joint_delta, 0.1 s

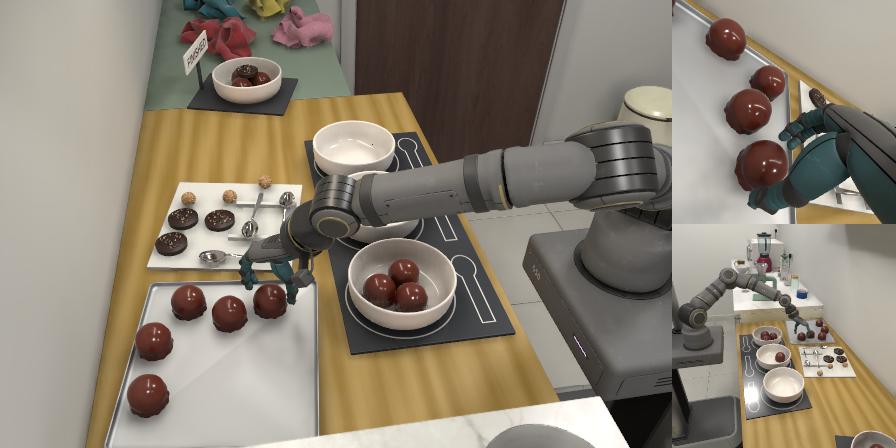R joints -42 55 -58 85 34 32 22, 618 -24 42, 0 0 -100, 80 -60 0, 58, tips 13 4 105, 18 75 105, 3 75 105. Torso joints 488. Base. Camera 625 615 697, -13 -76 -64, -99 16 0

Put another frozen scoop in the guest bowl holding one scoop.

R506517512495507487506496t500502500i500496500m500496500 B500500500
